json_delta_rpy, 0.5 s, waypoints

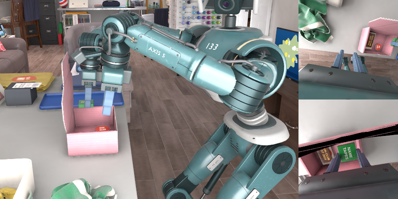R 526 -58 111, 10 -1 -100, -10 -99 0, 49. L 500 267 203, 14 -23 -96, -16 -96 21, 28. Base. Camera 599 1063 485, -24 -92 -32, -97 25 0

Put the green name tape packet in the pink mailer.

{"right": {"position": {"x": 8.3, "y": 24.3, "z": -81.5}, "rotation": {"roll": 0.2, "pitch": -0.4, "yaw": 0.0}, "grip": 0.42}, "left": {"position": {"x": -0.1, "y": -0.1, "z": -0.5}}}
